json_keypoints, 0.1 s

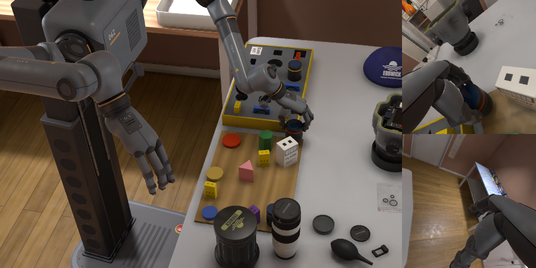R 421 -477 600, -1 0 -100, 87 -50 -1, 96, tips 17 -13 122, 29 106 123, 6 107 125, -18 107 121. L 557 255 90, 0 -1 -100, -96 -26 0, 50, tips 16 -13 124, 26 -79 124, 6 -79 124, -13 -41 61. Base. Camera 895 -1243 1517, -30 66 -69, 93 35 -7
{"right": {"points": [421.8, -477.1, 719.8, 370.6, -448.1, 600.2, 471.2, -505.8, 599.4], "thumb": [16.9, -12.7, 121.9], "index": [29.1, 106.0, 123.5], "middle": [5.6, 107.0, 124.6], "ring": [-18.0, 106.8, 121.1]}, "left": {"points": [557.5, 255.9, 210.0, 523.7, 246.1, 90.1, 591.0, 264.4, 89.9], "thumb": [16.3, -12.8, 123.6], "index": [26.5, -79.0, 124.5], "middle": [5.6, -79.0, 124.4], "ring": [-13.3, -40.5, 61.1]}, "base": [0.0, 0.0, 0.000]}

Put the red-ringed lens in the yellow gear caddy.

{"right": {"points": [421.2, -477.0, 720.1, 370.1, -448.1, 600.5, 470.7, -505.8, 599.7]}, "left": {"points": [549.7, 272.3, 250.0, 522.9, 264.4, 130.1, 576.0, 279.1, 129.9], "thumb": [18.5, -37.8, 119.4], "index": [25.6, -66.9, 122.7], "middle": [5.6, -65.8, 121.4], "ring": [-13.2, -40.6, 60.0]}}
